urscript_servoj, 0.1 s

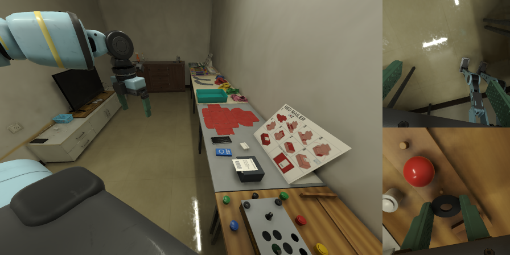R joints 79 90 -103 111 -104 58 17, 274 -506 43, -5 0 -100, 15 -99 0, 35. L joints -6 125 25 99 122 -85 22, 419 424 413, 0 0 -100, 0 -100 0, 110. Torso joints 489. Base. Camera 128 39 648, 72 37 -59, 45 -89 0
servoj([1.3777, 1.5764, -1.7892, 1.9370, -1.8195, 1.0067, 0.2884]) # right
rq_move(174) # right
servoj([-0.1080, 2.1859, 0.4360, 1.7365, 2.1331, -1.4845, 0.3872]) # left
rq_move(0) # left
set_torso([0.489])
set_base([0.000, 0.000, 0.0000])

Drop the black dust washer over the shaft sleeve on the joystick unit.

servoj([1.4078, 1.5253, -1.7390, 1.9888, -1.8148, 1.1444, 0.3514]) # right
rq_move(181) # right
servoj([-0.1112, 2.1871, 0.4367, 1.7335, 2.1336, -1.4837, 0.3854]) # left
set_base([0.000, 0.000, -0.0002])
